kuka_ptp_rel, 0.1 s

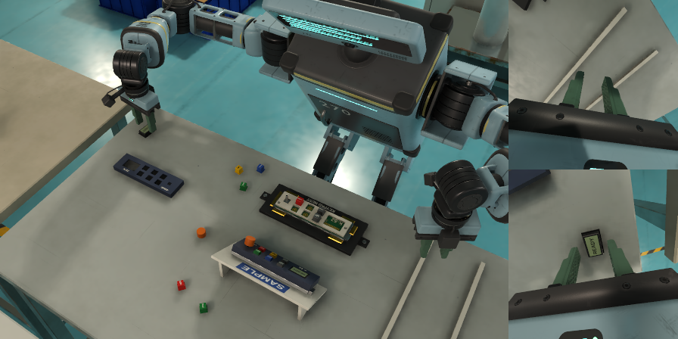R joints 118 91 -77 112 93 -97 -153, 398 -504 33, -1 0 -100, -11 -99 0, 44. L joints 148 65 -96 112 -74 102 -103, 453 339 128, -1 0 -100, -49 87 0, 30. Torso joints 316. Base. Camera 1125 365 1042, -55 -38 -75, -54 84 -3

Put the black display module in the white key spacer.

R: PTP_REL {A1 -0.50, A2 0.06, A3 -0.31, A4 0.07, A5 -0.28, A6 0.76, A7 -0.01}
